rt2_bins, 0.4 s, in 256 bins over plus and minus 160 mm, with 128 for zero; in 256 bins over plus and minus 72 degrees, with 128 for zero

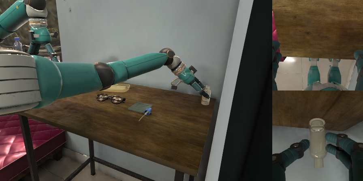R 747 -505 49, 28 -71 -65, 93 36 1, 27, tips 0 -22 145, 12 21 146, -12 21 146. L 431 85 160, 0 0 -100, 0 -100 0, 126, tips 0 75 145, 12 -74 147, -12 -74 147. Camera -61 -568 323, 85 41 -34, 45 -89 3

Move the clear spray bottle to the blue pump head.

0 128 128 148 128 128 128 231 128 128 128 128 128 128 128 128 128 128 128 128 128 128 128 0 128 128 128 128 128 128 128 128 128
